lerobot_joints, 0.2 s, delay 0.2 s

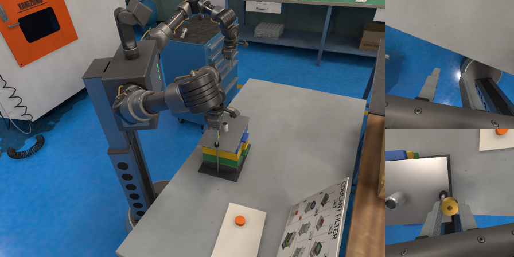R joints 124 35 -114 136 -68 16 -158, 393 -228 275, 1 0 -100, -23 -97 0, 28. L joints 125 45 -126 108 -73 20 -52, 499 360 277, 0 0 -100, -35 -94 0, 35. Torso joints 796. Base. Camera 379 -1093 1041, -8 76 -64, 100 2 -9
{"right_j1.pos": 123.8, "right_j2.pos": 34.6, "right_j3.pos": -114.1, "right_j4.pos": 136.1, "right_j5.pos": -67.7, "right_j6.pos": 16.0, "right_j7.pos": -157.8, "right_grip.pos": 25, "left_j1.pos": 124.8, "left_j2.pos": 44.6, "left_j3.pos": -125.8, "left_j4.pos": 107.8, "left_j5.pos": -73.3, "left_j6.pos": 20.0, "left_j7.pos": -51.9, "left_grip.pos": 32, "t1.pos": 796.3, "forward.pos": 0.0, "left.pos": 0.0, "turn_left.pos": 0.0}

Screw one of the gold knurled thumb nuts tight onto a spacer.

{"right_j1.pos": 122.9, "right_j2.pos": 31.4, "right_j3.pos": -114.1, "right_j4.pos": 136.1, "right_j5.pos": -65.9, "right_j6.pos": 15.0, "right_j7.pos": -159.8, "right_grip.pos": 0, "left_j1.pos": 124.8, "left_j2.pos": 44.6, "left_j3.pos": -125.8, "left_j4.pos": 107.9, "left_j5.pos": -73.2, "left_j6.pos": 19.9, "left_j7.pos": -51.8, "left_grip.pos": 32, "t1.pos": 797.3, "forward.pos": 0.0, "left.pos": 0.0, "turn_left.pos": 0.0}
